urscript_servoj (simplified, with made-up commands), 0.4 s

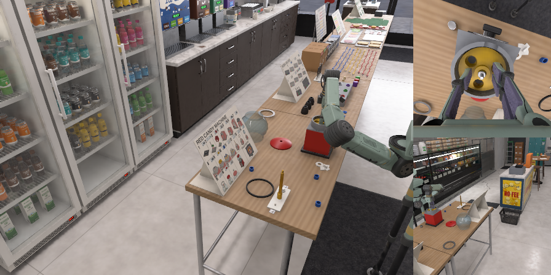R joints -39 117 63 103 56 107 89, 602 -147 191, -1 -1 -100, -26 97 -1, 42. Torso joints 565. Base. Camera 409 1404 998, 44 -73 -53, -87 -50 -3
servoj([-0.6806, 2.0349, 1.0942, 1.7913, 0.9784, 1.8728, 1.5571])
rq_move(165)
set_torso([0.565])
set_base([0.000, 0.000, 0.0000])

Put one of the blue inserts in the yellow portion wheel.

servoj([-0.6929, 2.0679, 1.0648, 1.6921, 0.9643, 1.9390, 1.5871])
rq_move(173)
